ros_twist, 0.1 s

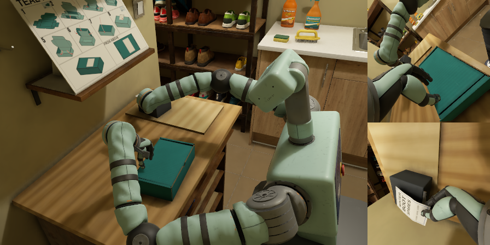R 766 -232 113, 69 -72 0, 0 0 -100, 0, tips 13 34 104, 18 42 105, 4 43 106. L 541 121 116, 0 0 -100, -11 99 0, 34, tips 13 -16 104, 18 -63 105, 3 -63 105. Base. Camera 81 711 767, 39 -73 -56, -90 -44 -4

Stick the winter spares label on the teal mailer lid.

right_twist: {linear: {x: -0.068, y: 0.046, z: 0.069}, angular: {x: 0.04, y: 0.05, z: 0.43}}
right_gripper: {position: 0.000}
right_thumb: {thumb_x: 0.000, thumb_y: 0.000, thumb_z: 0.000}
right_index: {index_x: 0.000, index_y: 0.000, index_z: 0.000}
right_middle: {middle_x: 0.000, middle_y: 0.000, middle_z: 0.000}
left_twist: {linear: {x: 0.000, y: 0.000, z: 0.000}, angular: {x: 0.00, y: 0.00, z: 0.00}}
left_gripper: {position: 0.034}
left_thumb: {thumb_x: 0.000, thumb_y: 0.000, thumb_z: 0.000}
left_index: {index_x: 0.000, index_y: 0.000, index_z: 0.000}
left_middle: {middle_x: 0.000, middle_y: 0.000, middle_z: 0.000}
cmd_vel: {linear: {x: 0.000, y: 0.000}, angular: {z: 0.00}}
